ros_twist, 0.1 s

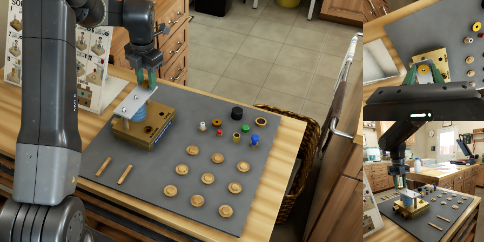R 613 121 972, 0 0 -100, -21 -98 0, 38. Base. Camera -120 -365 1677, 63 32 -71, 44 -90 -1

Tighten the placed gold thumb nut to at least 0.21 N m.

twist: {linear: {x: 0.003, y: 0.000, z: 0.005}, angular: {x: 0.03, y: -0.03, z: 0.02}}
gripper: {position: 0.019}
cmd_vel: {linear: {x: 0.000, y: 0.000}, angular: {z: 0.00}}
